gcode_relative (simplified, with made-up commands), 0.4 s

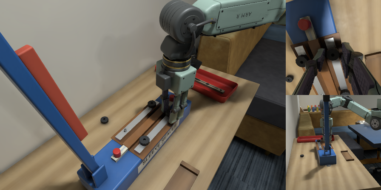R 630 108 92, 1 0 -100, -100 9 -1, 33. Base. Camera 394 417 461, 58 -51 -63, -67 -74 -2

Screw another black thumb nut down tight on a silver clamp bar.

G91 G1 X0.4 Y-0.4 Z0.4 A0.0 B0.0 C46.7 S33.1
